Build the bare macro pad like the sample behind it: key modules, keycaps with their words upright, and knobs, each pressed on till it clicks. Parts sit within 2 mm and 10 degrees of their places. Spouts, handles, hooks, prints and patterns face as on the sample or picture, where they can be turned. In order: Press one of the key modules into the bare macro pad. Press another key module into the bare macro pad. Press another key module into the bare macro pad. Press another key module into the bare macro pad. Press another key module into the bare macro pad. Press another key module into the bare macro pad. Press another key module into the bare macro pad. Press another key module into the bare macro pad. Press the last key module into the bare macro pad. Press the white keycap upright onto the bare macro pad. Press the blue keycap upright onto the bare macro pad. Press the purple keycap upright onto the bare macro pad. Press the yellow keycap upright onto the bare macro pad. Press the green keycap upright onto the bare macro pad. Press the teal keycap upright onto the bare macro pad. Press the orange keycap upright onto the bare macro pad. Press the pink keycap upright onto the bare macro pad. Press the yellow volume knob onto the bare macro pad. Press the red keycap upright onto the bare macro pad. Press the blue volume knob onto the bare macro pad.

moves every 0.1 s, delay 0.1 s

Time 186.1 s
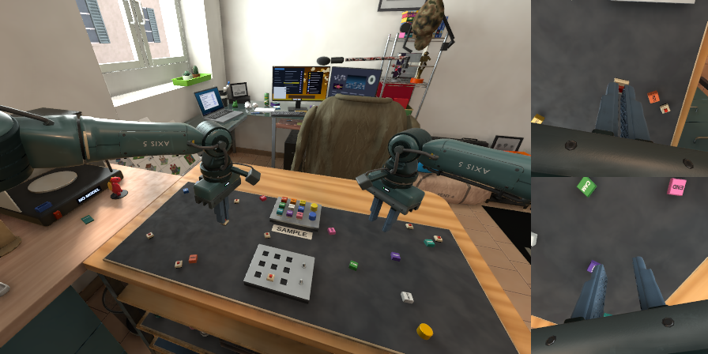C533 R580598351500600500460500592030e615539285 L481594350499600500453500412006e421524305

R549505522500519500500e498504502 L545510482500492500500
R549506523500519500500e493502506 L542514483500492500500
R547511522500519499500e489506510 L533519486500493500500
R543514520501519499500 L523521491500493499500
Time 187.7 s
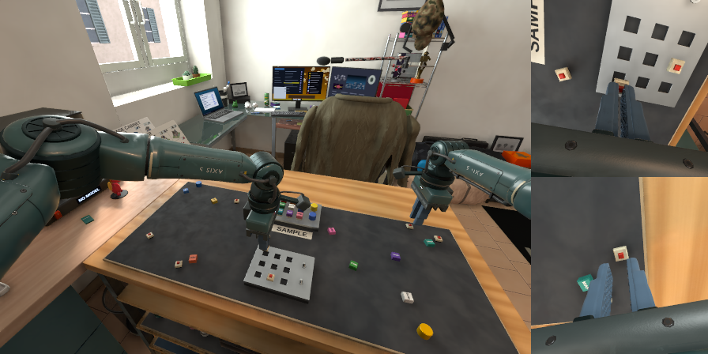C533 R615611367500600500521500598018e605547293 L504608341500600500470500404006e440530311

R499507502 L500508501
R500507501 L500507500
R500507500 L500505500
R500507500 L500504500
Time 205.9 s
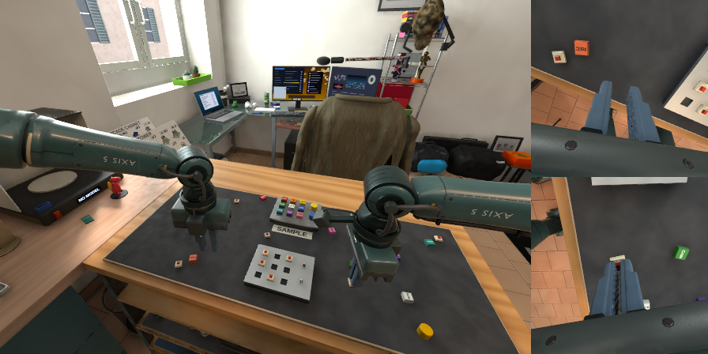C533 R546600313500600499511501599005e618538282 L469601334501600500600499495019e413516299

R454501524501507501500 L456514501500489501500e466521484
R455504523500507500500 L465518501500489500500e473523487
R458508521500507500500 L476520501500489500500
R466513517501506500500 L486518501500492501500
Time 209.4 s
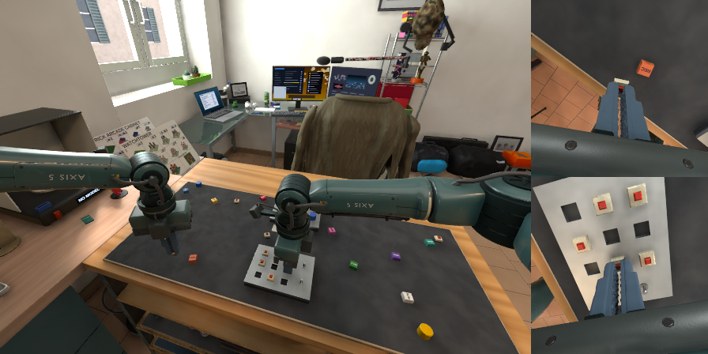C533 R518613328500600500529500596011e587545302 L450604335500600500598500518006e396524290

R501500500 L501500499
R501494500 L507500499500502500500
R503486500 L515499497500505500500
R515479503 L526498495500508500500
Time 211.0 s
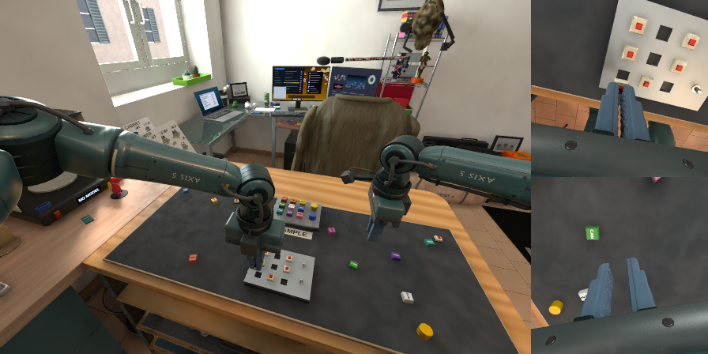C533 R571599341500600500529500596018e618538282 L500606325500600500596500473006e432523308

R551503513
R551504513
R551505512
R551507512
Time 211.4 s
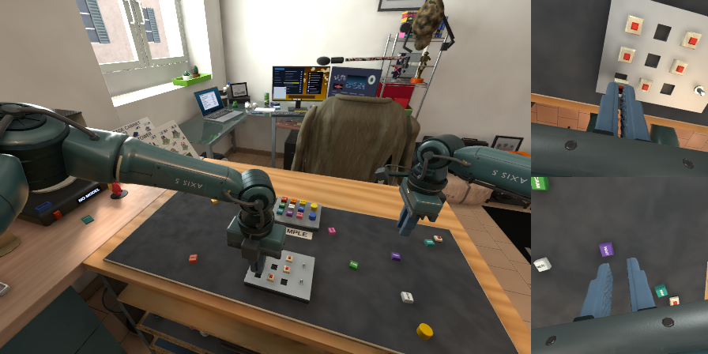C533 R593600347499600500528500596018e622539277 L500608325500600500596500470006e433525309

R550509513
R548511513
R544512512
R537515509
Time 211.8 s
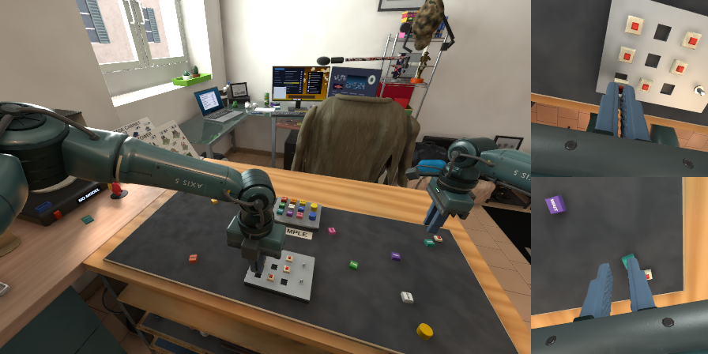C533 R615604352499600500528500596018e622542277 L500608325500600500596500471006e433525309

R528516507
R516515504
R508512502
R503507501
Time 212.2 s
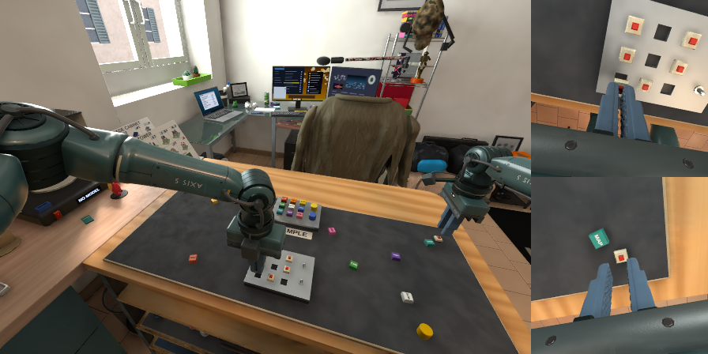C533 R627610355500600500528500596018e619545280 L500608325500600500596500471006e433525309

hold
hold
R500500500
R500501500 L500501500
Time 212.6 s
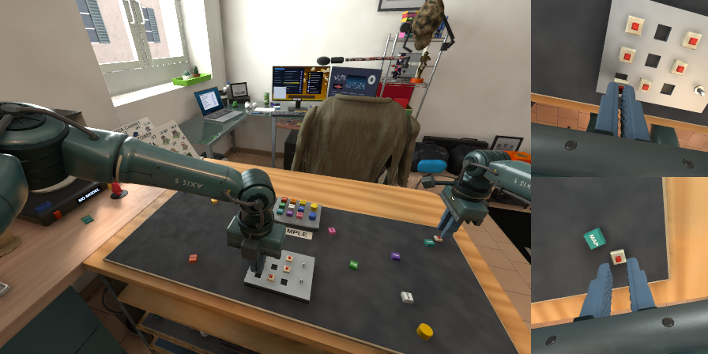C533 R628612355500600500528500596018e619546281 L500608325500600500596500471006e433525309

R500506500500499500500 L500505499
R500511500 L501508499
R500511500 L501507499
R499509500500500500482 L500505500
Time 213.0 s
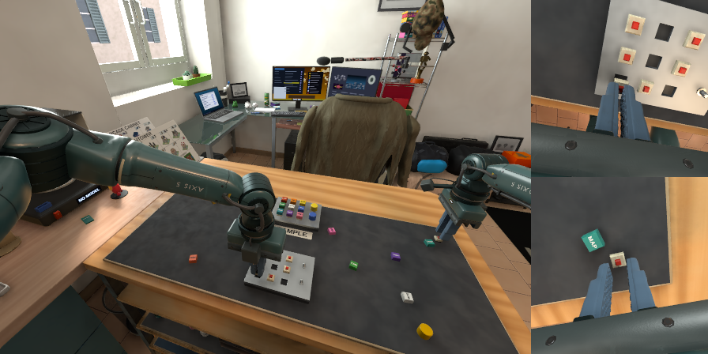C533 R628615355500600500527500596018e618547281 L500610325500600500596500471006e433526309

L499504500
R500501500 L500505500
L500506500
L500508500
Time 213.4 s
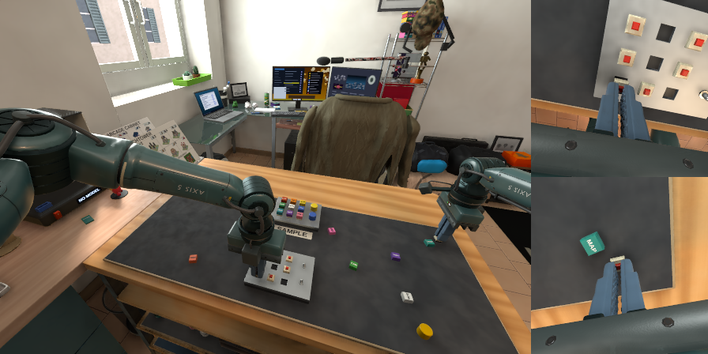C533 R628616355500600500527500596005e618548281 L500611325500600500596500471006e433527309

L500510500
R500500500 L500512499
R500495501 L500514499
R500488501 L500515499
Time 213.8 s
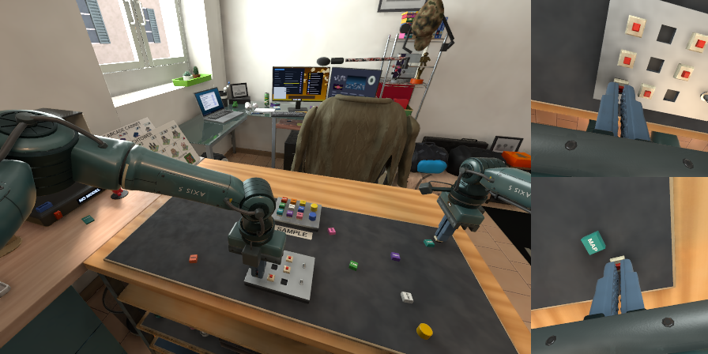C532 R628616355500600500527500596005e618548282 L500612326500600501596500471006e434527310

R500479501 L500514499
R500472501 L500512499
R501470501 L500509499
R500472501 L500505499
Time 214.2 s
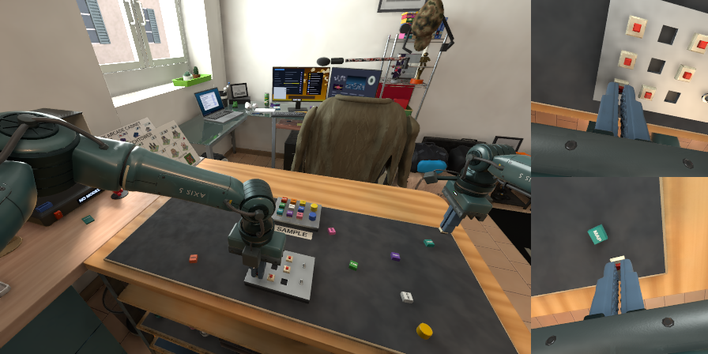C532 R628604355500600501527499596005e620543280 L500613326500600501596500471006e434527310

R500479501 L500502499
R500486501 L500499499
R500493500 L500498499
hold
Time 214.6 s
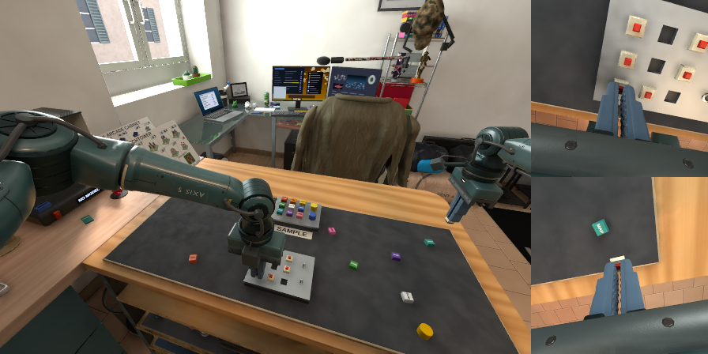C533 R628598355500600500527500596005e620541280 L500612325500600500596500471006e433527309

hold
L500498500
L500498500500500500510
L500499500500500500508
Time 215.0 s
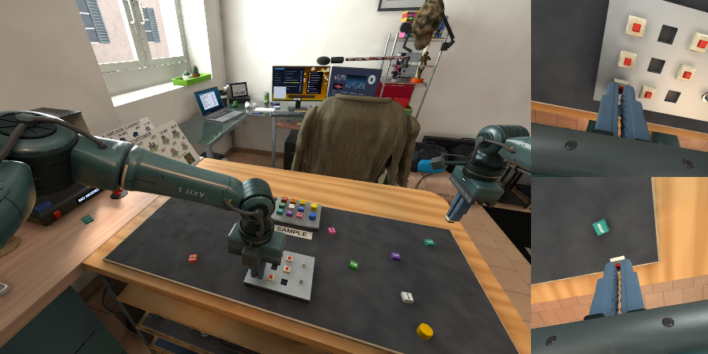C533 R628598355500600500527500596005e620540280 L500612325500600500596500471010e433527309

L500500500
hold
L500500500
L500494500
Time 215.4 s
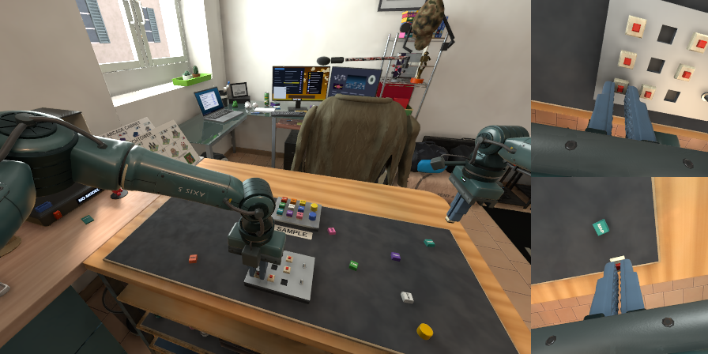C533 R628598355500600500527500596005e620540280 L500612325500600500596500471014e433527309

L500487503
L503481516500497500500
L505480530500493501500
L507486540500489501500
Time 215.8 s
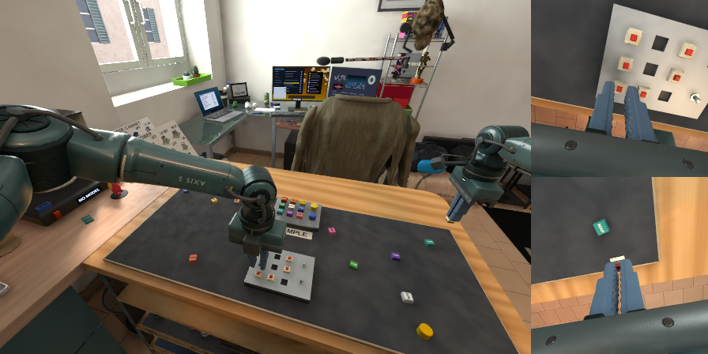C533 R628598355500600500527500596005e620540280 L501606330500600500596500474014e433525309

L508495545500486500505
L508504546500484500500
L507509545501484500500
L507514536501484500500
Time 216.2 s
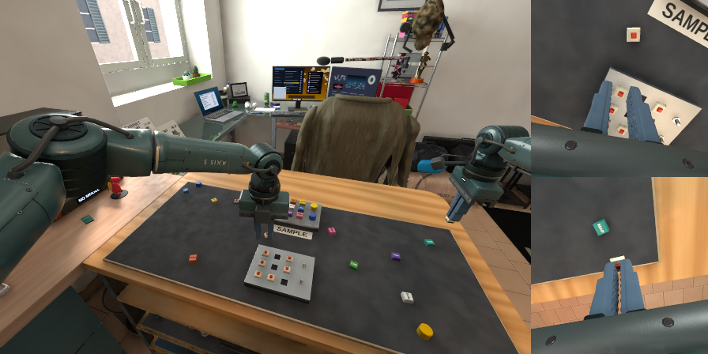C533 R628598355500600500527500596005e620540280 L504605348500600499600500494019e442529310

L505516527501485500500
L503516516501488500500
L501513508501492500500
L500508503501496500500
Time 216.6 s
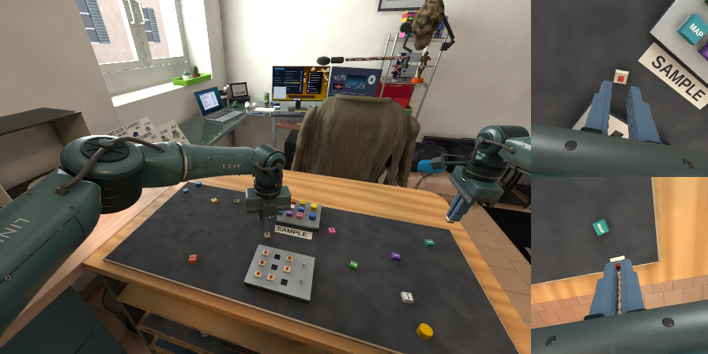C533 R628598355500600500527500596005e620540280 L506611358500600500599500515019e452537311

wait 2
L500500499500500500500
hold
L500504499
L501509499500499500500
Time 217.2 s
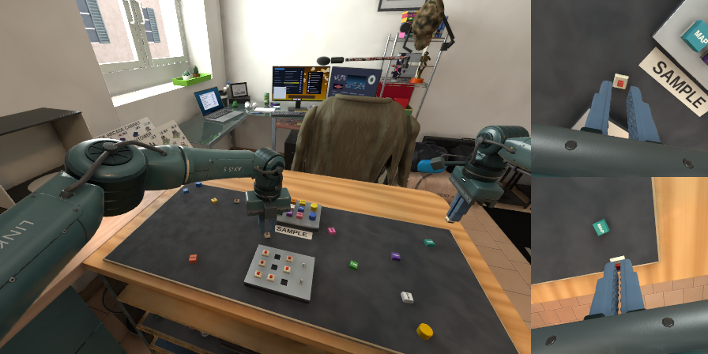C533 R628598355500600500527500596005e620540280 L506612359500600500599500516019e452537311

L501510499
L500507500
L500504500
hold
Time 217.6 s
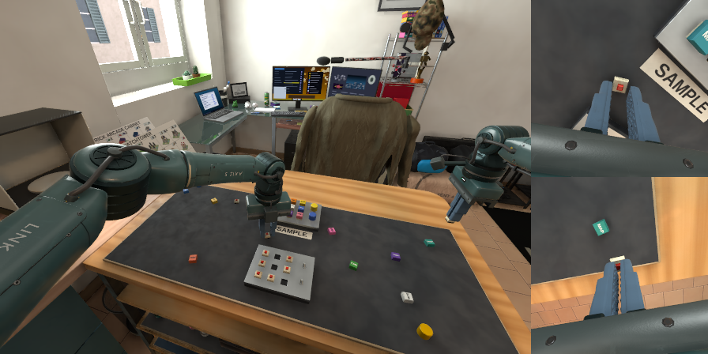C533 R628598355500600500527500596005e620540280 L506616358500600500599500517019e452539311

L500500500
L500499500500500500482
hold
L500500500
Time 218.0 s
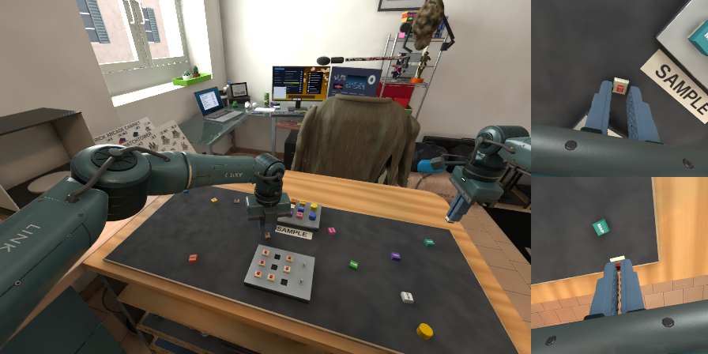C533 R628598355500600500527500596005e620540280 L506616358500600500599500517015e452539311

hold
hold
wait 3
L500499500
L500495500
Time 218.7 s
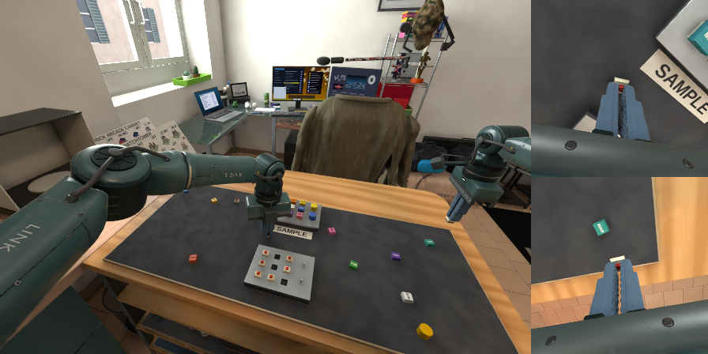C533 R628598355500600500527500596005e620540280 L506616358500600500599500517006e452539311

L500489499500501500500
L502480494500503500500
L504474488500507500500
L506476479500511500500e491478498
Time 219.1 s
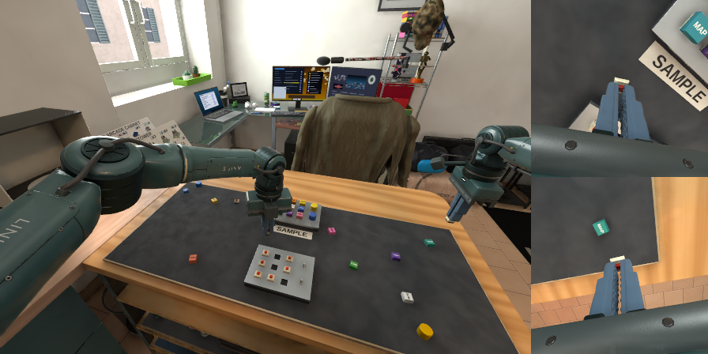C533 R628598355500600500527500596005e620540280 L507610357500600500599500514006e451536311

L507483472499514500500e490480497
L508491469499515500500
L508497469499516500500
L508505474500516500500
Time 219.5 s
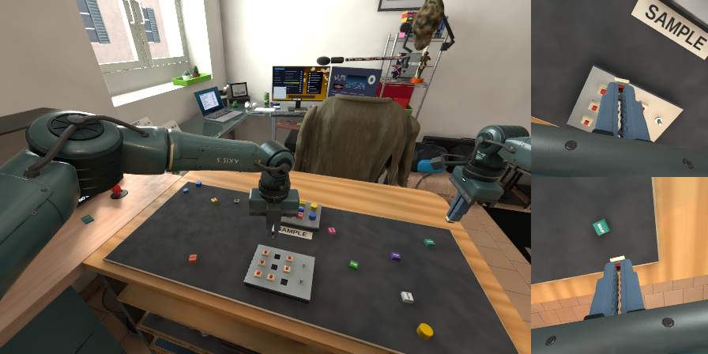C533 R628598355500600500527500596005e620540280 L510603345500600500600500493006e447528311

L506509481500515500500
L503510489499512500500
L501509495499508500500
L501506498500504500500
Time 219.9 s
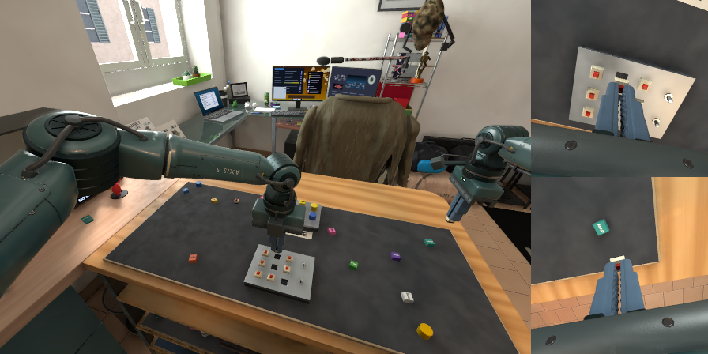C533 R628598355500600500527500596005e620540280 L512606338500600500596500474006e446528311

hold
L500500500
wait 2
L500504500
L500507500
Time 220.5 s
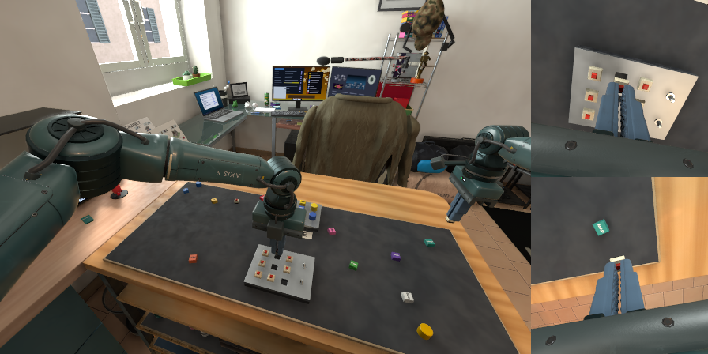C533 R628598355500600500527500596005e620540280 L512608338500600500596500471006e446529311

L500508499
L500505499
L500504499
L500504500
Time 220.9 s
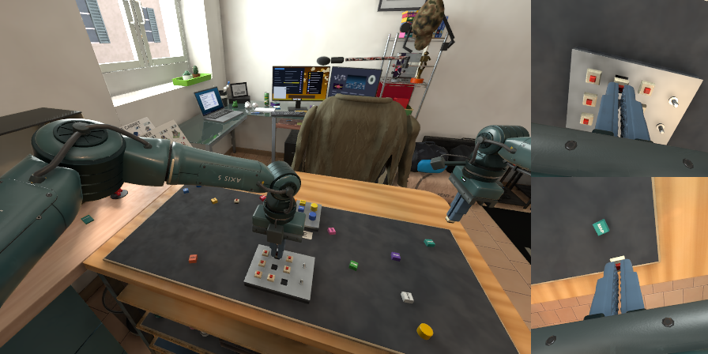C533 R628598355500600500527500596005e620540280 L512610337500600500596500472006e447530311

L500506500
L500508500
L500509500
L500512500
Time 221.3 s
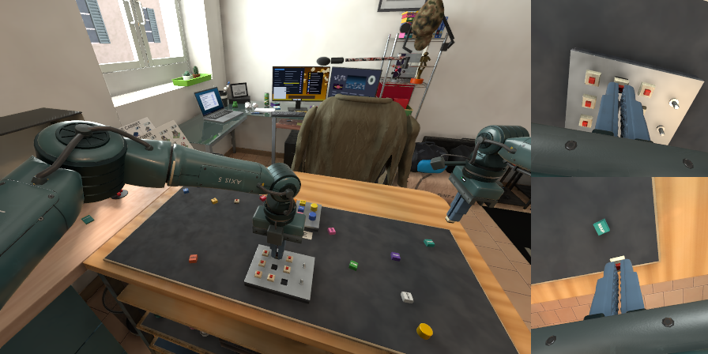C532 R628597355500600500527500596005e620540280 L512611338500600500596500472006e447531311

L500513500
L500515499
hold
hold
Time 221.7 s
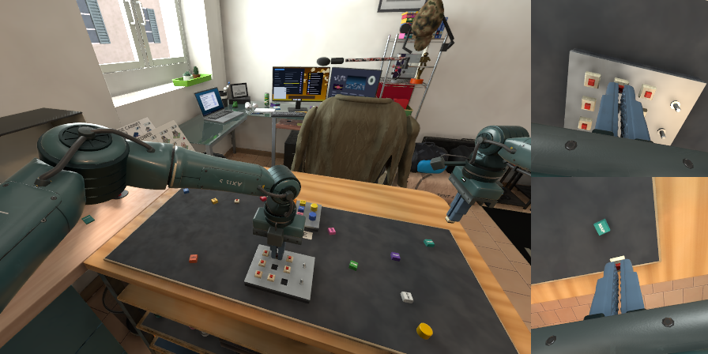C532 R628597355500600501527499596005e620540280 L512612338500600501596500472006e447532312

L500508499
L500504499
L500501499
L500498499
L500497499
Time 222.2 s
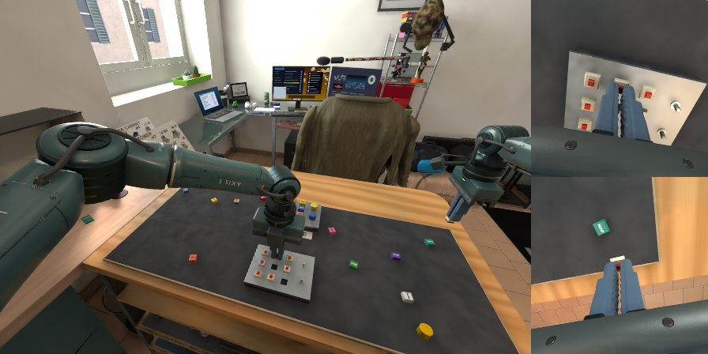C533 R628598355500600500527500596005e620540280 L512612337500600500596500472006e447531311

hold
hold
hold
L501498500500500500510
L501499500500500500508
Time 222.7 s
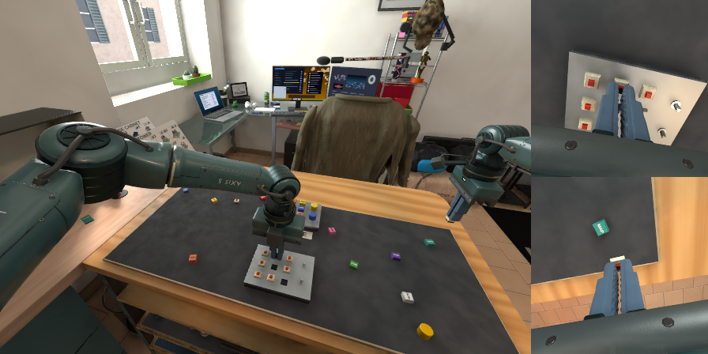C533 R628597355500600500527500596005e620540280 L512612337500600500596500472006e447531311

hold
L500500500
L500495500
L500487500
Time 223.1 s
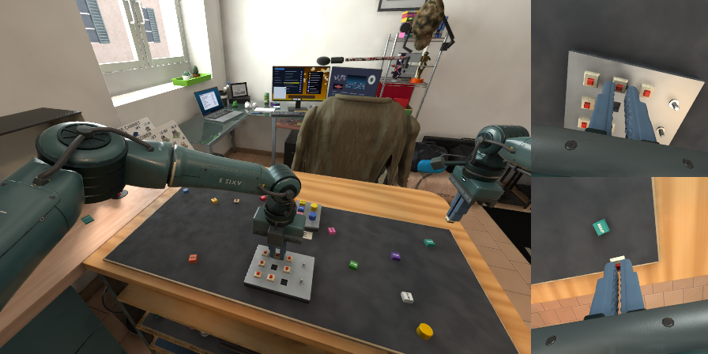C533 R628598355500600500527500596005e620540280 L512612337500600500596500472014e447531311

L499479500
L499476500500500500517
L500479500
L500486500
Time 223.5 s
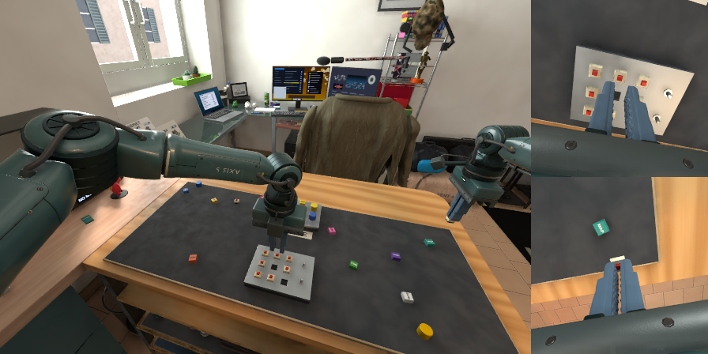C533 R628598355500600500527500596005e620540280 L512603337500600500596500472020e446526310

hold
L500499500
L500500500
hold
hold
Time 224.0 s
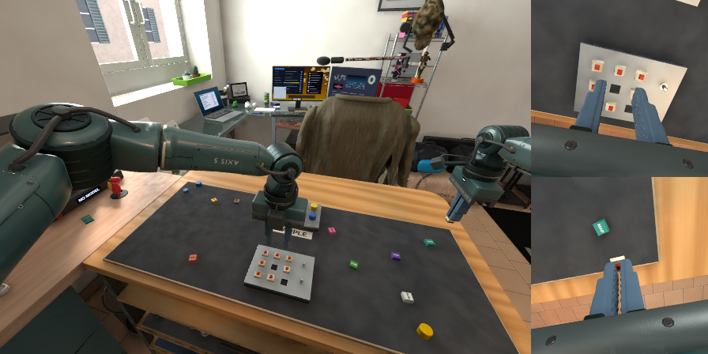C533 R628598355500600500527500596005e620540280 L512600337500600500596500472031e445525310

hold
B500501498
B500506491
B501513480
B502519470
B502524462
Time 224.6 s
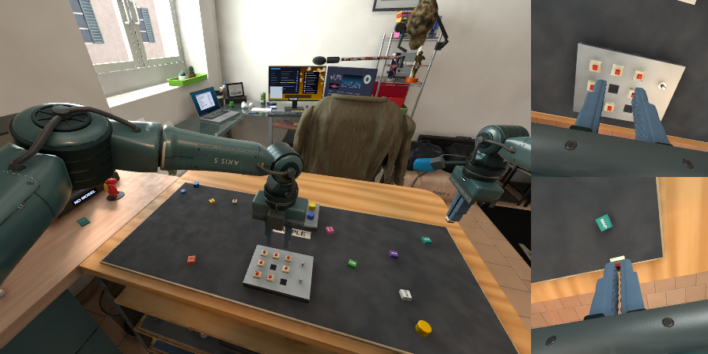C533 R628598355500600500527500596005e620540280 L512600337500600500596500472031e445525310

B502529455
R500500500 B503533449
L499500500 B504535446
B504535445
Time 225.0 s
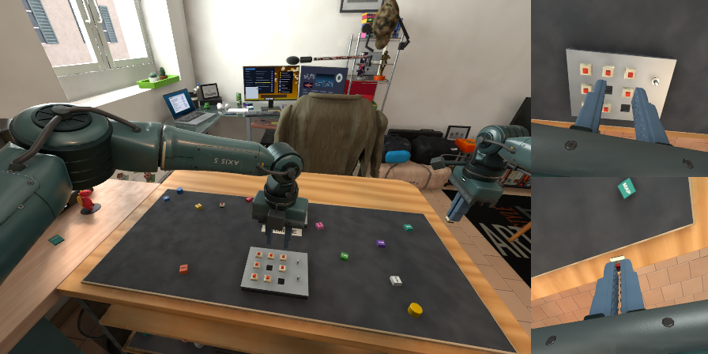C533 R628598355500600500527500596005e620540280 L512600337500600500596500472031e445525310

B503534446
B503532449
B503529454
B502525461
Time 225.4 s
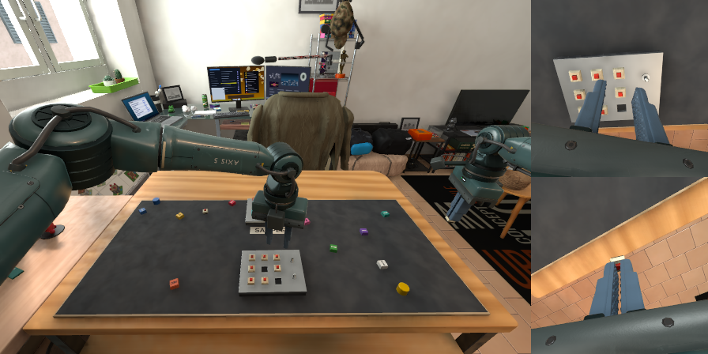C532 R628597355500600501527500596005e619540278 L512600337500600500596500472031e446525311

B501520469
B501513478
B501507489
hold
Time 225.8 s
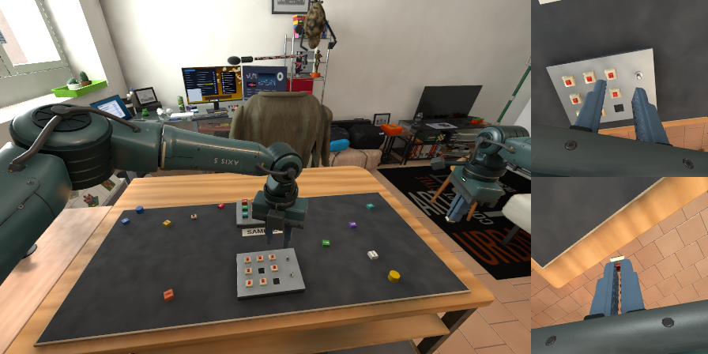C533 R628597355500600500527500596005e620540280 L512600337500600500596500472031e446525310

hold
hold
hold
hold
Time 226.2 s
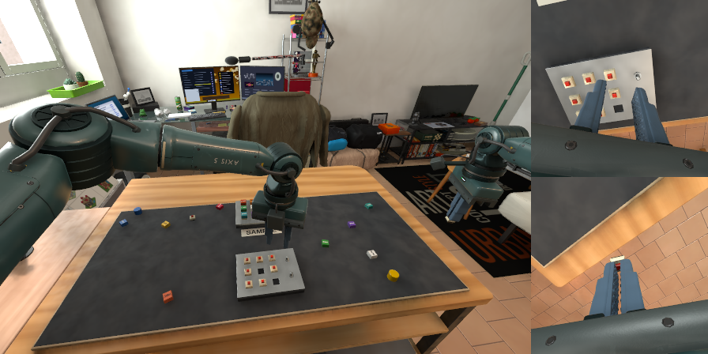C533 R628598355500600500527500596005e620540280 L512600337500600500596500472031e445525310

R493500498500499500500 L493500504500498500488
R484500495500498500500 L485499509500495500500
R471499492500497500500 L474499516500493500500
R461498489500496500500 L465498521500491500500
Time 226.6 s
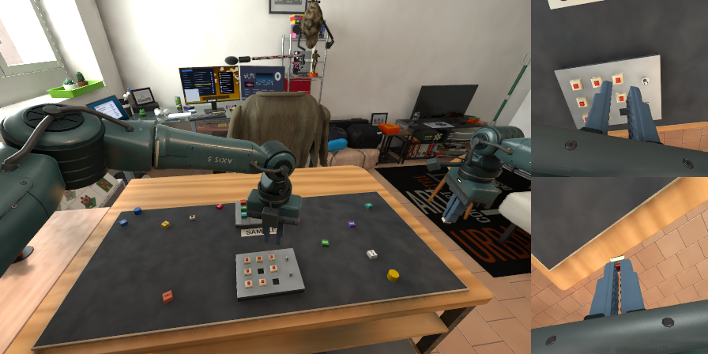C533 R621598353500600500524499597005e622540277 L506600341500600500597500477019e441525310

R454498486500496500500 L457497526500490500500
R450497485500496500500 L454496528500490500500
R448497485499495501500 L453496528500490500500
R448497485499495501500 L452497528500490500500
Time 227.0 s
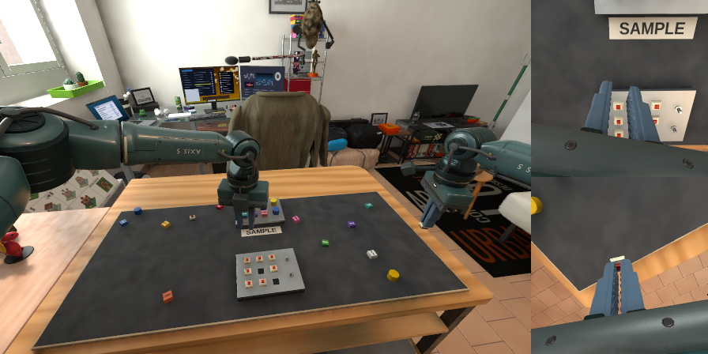C533 R603597348501600501519499598005e624540275 L490598351500600500600500490019e432526309

R448498485500496501500 L452498529500490500500
R448497485500496500500e494495507 L452500529500490500500
R448497485499495500500 L453502529500489501500
R448497485499495500500 L453505528500489501500
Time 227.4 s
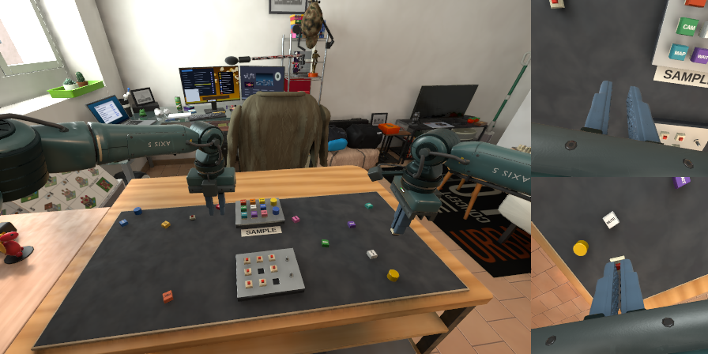C533 R581595342500600501512499599005e622539277 L469598364500600500600500506019e423528307

R448499485500496501500 L456511527501490500500
R448499485500496501500 L459517525501490500500
R448500485500496500500 L468522519500490500500
R448500485500495500500 L479525513500491500500
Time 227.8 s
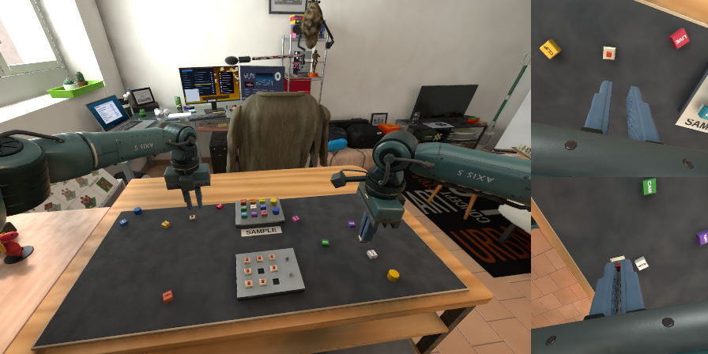C533 R556595334500600500505500600005e614538286 L450605375500600499597500523019e422536308

R449501485500495500500 L490522507501493501500
R449502485500496501500e471496521 L497516503501495501500
R448504485500496501500e468497521 L500508501
R449506486500495500500 L500502500500499500500
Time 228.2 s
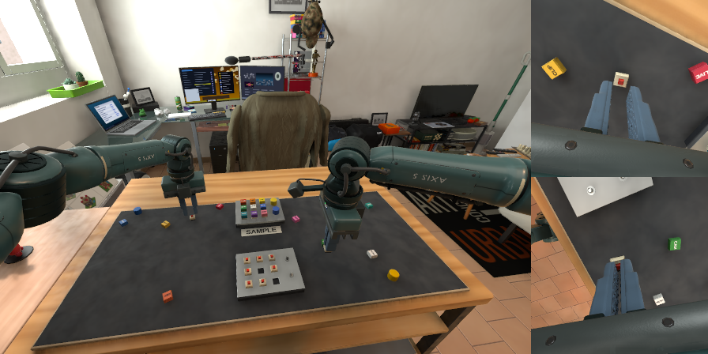C533 R537595329500600500499500600005e605537293 L447611377500600500595500530019e424539308

R451510486500495500500
R454514487500496501500 L500500500
R463518489500496501500
R474520492500496500500
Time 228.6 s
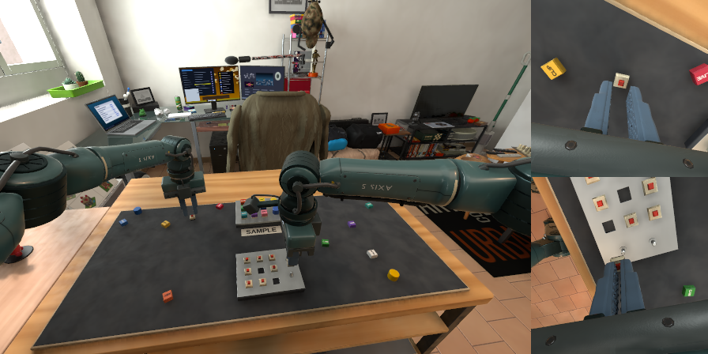C533 R516600323500600500493500600005e590539301 L447611377500600500595500531019e424540308

R485519496500497500500
R494514498500497500500
R499508500
hold
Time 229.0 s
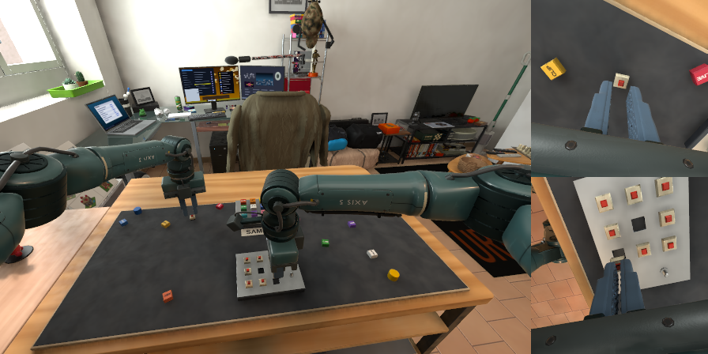C533 R511607321500600500488500599005e584543303 L447612377500600500595500531019e424540308

hold
hold
R500505500 L501505500
R500510500 L501509500500499500500
R500510500 L501510500
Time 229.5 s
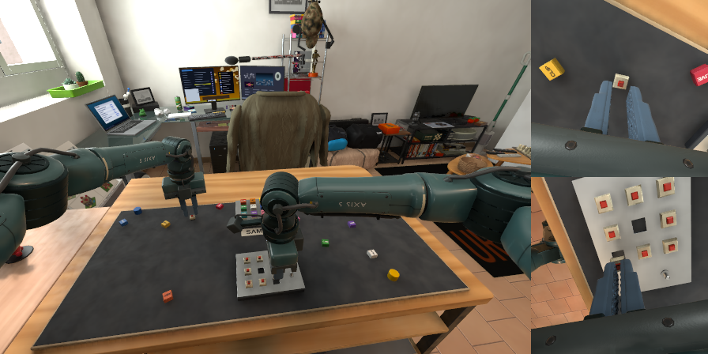C533 R511608321500600500488500599005e583543304 L447613377500600500595500531019e424540308

R500506500 L500507500500500500482
R500504500 L500504500
R500504500
R500506500
